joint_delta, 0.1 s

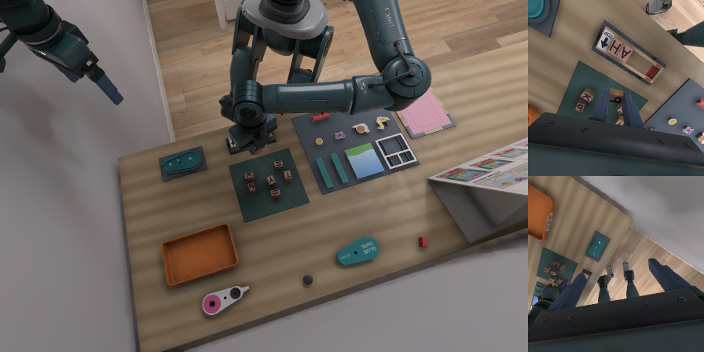R joints 93 12 -62 58 77 -115 44, 567 -103 1104, 0 0 -100, 0 -100 0, 110. L joints 71 45 -82 107 -104 89 -54, 433 183 872, -1 1 -100, -91 42 1, 23. Torso joints 391. Base. Camera 707 397 1532, -30 -22 -93, -50 87 -4

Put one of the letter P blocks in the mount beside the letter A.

L508496485520503494287491 B500500500
